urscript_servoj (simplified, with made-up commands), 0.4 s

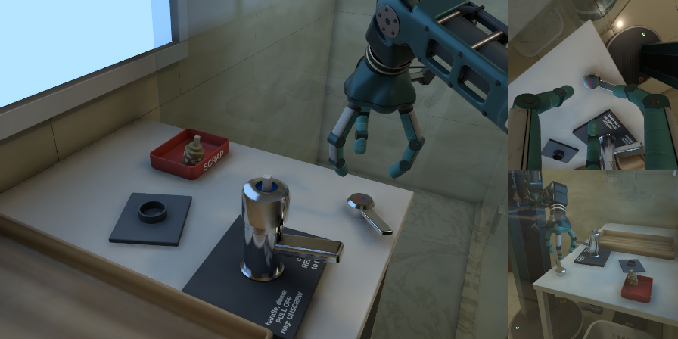R joints 8 -13 120 -20 -73 -149, 351 -72 101, 0 1 -100, -78 63 1, 70, tips 0 -43 152, 37 22 152, -38 22 153. Torso joints 813. Base. Camera -2 442 434, 66 -55 -51, -63 -78 4
servoj([0.1345, -0.2231, 2.0988, -0.3514, -1.2781, -2.5931])
rq_move(134)
set_thumb([0.000, -0.043, 0.152])
set_index([0.037, 0.022, 0.152])
set_middle([-0.038, 0.022, 0.153])
set_torso([0.813])
set_base([0.000, 0.000, 0.0000])

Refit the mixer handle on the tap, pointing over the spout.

servoj([0.1354, -0.2207, 1.9401, -0.4338, -1.1642, -2.4454])
set_index([0.038, 0.021, 0.152])
